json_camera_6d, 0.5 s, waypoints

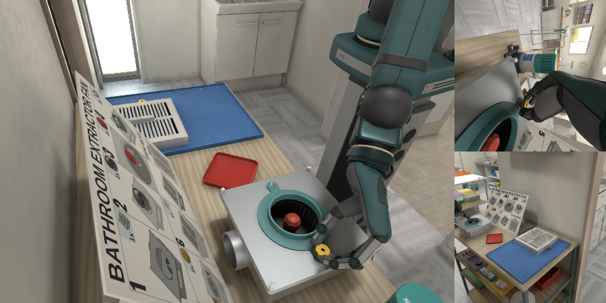R 152 151 449, -67 67 31, 34 65 -68, 18, tips 15 30 125, 21 63 126, 4 62 125. Base. Camera 496, 5 -77 -64
{"arm": {"position": [0.152, 0.151, 0.449], "rotation": [0.656, 0.352, 0.668, 0.338, 0.654, -0.677], "gripper": 0.018, "thumb": [0.015, 0.030, 0.125], "index": [0.021, 0.063, 0.126], "middle": [0.004, 0.062, 0.125]}, "base": [0.000, 0.000, 0.000]}

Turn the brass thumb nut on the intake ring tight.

{"arm": {"position": [0.150, 0.152, 0.449], "rotation": [0.910, 0.312, 0.272, 0.016, 0.631, -0.776], "gripper": 0.000, "thumb": [0.017, 0.045, 0.120], "index": [0.021, 0.051, 0.123], "middle": [0.004, 0.059, 0.124]}, "base": [0.000, 0.000, 0.000]}
